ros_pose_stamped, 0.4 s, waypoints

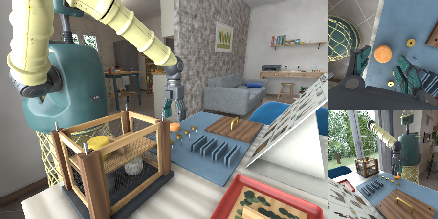R 650 82 78, 1 0 -100, 98 -18 1, 72. Base. Camera 970 -546 328, -49 82 -29, 86 50 -3
pose: {position: {x: 0.6503, y: 0.0823, z: 0.0783}, orientation: {x: 0.768, y: 0.640, z: 0.001, w: 0.004}}
gripper: {position: 0.0722}
base: {forward: 0.0000, left: 0.0000, turn_left: 0.000}

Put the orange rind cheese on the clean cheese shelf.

pose: {position: {x: 0.6506, y: 0.0817, z: 0.0337}, orientation: {x: 0.768, y: 0.640, z: 0.001, w: 0.004}}
base: {forward: 0.0000, left: 0.0001, turn_left: 0.000}
